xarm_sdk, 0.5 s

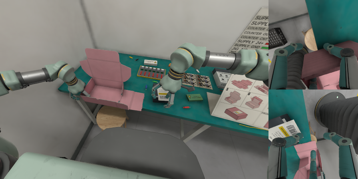R 429 -88 935, -14 13 -98, -72 67 19, 66, tips 0 -41 146, 35 20 147, -36 21 147. L 462 411 824, 11 0 -99, 98 17 11, 67, tips 0 41 147, 36 -21 147, -36 -21 147. Base. Head 9 49. Camera 103 13 1375, 64 10 -76, 15 -99 0
right.set_servo_cartesian([428.5, -88.3, 935.2, 169.2, -0.1, -132.8])
right.set_gripper_position(394)
right.move_thumb(0.0, -41.0, 146.4)
right.move_index(35.4, 20.3, 147.0)
right.move_middle(-35.6, 20.6, 146.5)
left.set_servo_cartesian([462.2, 410.5, 824.0, 173.6, 1.3, 99.7])
left.set_gripper_position(399)
left.move_thumb(0.0, 41.3, 146.5)
left.move_index(35.6, -20.8, 146.8)
left.move_middle(-35.9, -20.6, 146.6)
base.move(0.0, 0.0, 0.0)
head.move(8.7, 49.4)

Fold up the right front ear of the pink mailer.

right.set_servo_cartesian([397.4, -45.4, 927.8, 162.7, 18.3, -131.5])
right.set_gripper_position(396)
right.move_index(35.5, 20.5, 146.9)
right.move_middle(-35.4, 20.3, 146.5)
left.set_servo_cartesian([461.3, 397.7, 896.5, 174.4, 1.2, 97.5])
left.set_gripper_position(398)
left.move_thumb(0.0, 41.4, 146.5)
left.move_index(35.6, -21.7, 146.7)
left.move_middle(-35.5, -20.4, 146.6)
base.move(-0.1, 0.0, 0.0)
